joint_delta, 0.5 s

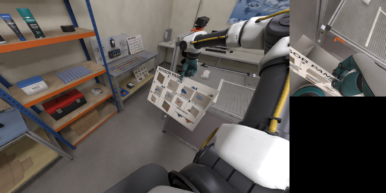R joints -20 128 89 121 -69 77, 417 -526 1208, -12 49 -86, 22 -84 -51, 0, tips 15 38 124, 25 50 124, 6 50 125, -10 43 56, -22 42 51. Torso joints 435. Base. Head -30 42. Camera 66 -46 1544, 64 -37 -67, -50 -87 0

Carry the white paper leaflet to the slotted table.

R501503501503499501500t505538479i494486493m498483489r500500500l500500500 B469426499
